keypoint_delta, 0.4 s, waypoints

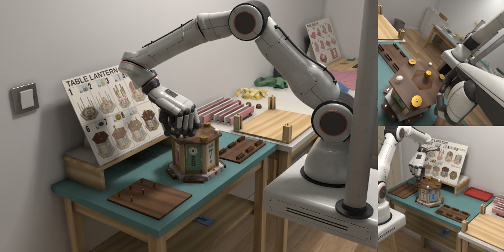R -43 570 1386, 5 100 -1, 95 -5 -31, 0, tips 24 51 154, 26 81 156, 10 62 90, -14 59 81, -31 59 73. Base. Camera 720, -1 35 94, 100 3 0

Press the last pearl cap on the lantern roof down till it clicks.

R499499500501501501501500501t502512495i502487493m500502498r499501499l501500500 B500500500
